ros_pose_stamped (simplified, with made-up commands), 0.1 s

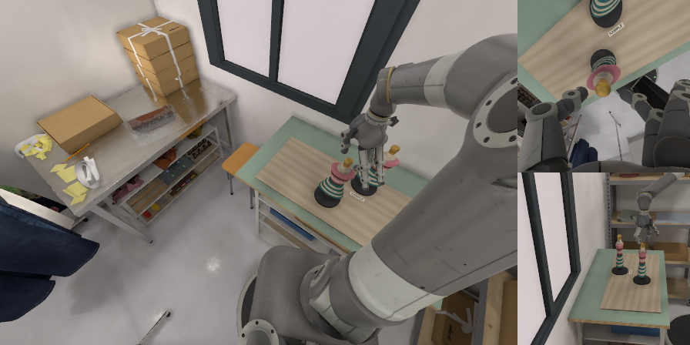R 504 -69 314, 0 0 -100, -88 -48 0, 56, tips 0 -40 176, 30 120 161, 0 39 178, -30 123 159. Base. Camera 10 170 868, 55 11 -83, 19 -98 0
pose: {position: {x: 0.5039, y: -0.0689, z: 0.3140}, orientation: {x: 0.860, y: -0.510, z: 0.001, w: 0.001}}
gripper: {position: 0.0564}
thumb: {thumb_x: 0.0000, thumb_y: -0.0403, thumb_z: 0.1755}
index: {index_x: 0.0303, index_y: 0.1199, index_z: 0.1613}
middle: {middle_x: 0.0000, middle_y: 0.0394, middle_z: 0.1782}
ring: {ring_x: -0.0303, ring_y: 0.1227, ring_z: 0.1585}
base: {forward: 0.0000, left: 0.0000, turn_left: 0.000}

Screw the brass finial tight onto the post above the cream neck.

pose: {position: {x: 0.4873, y: -0.0658, z: 0.3490}, orientation: {x: 0.860, y: -0.510, z: 0.000, w: 0.001}}
gripper: {position: 0.0599}
thumb: {thumb_x: 0.0000, thumb_y: -0.0422, thumb_z: 0.1755}
index: {index_x: 0.0303, index_y: 0.1258, index_z: 0.1567}
middle: {middle_x: 0.0000, middle_y: 0.0409, middle_z: 0.1783}
ring: {ring_x: -0.0303, ring_y: 0.1241, ring_z: 0.1574}
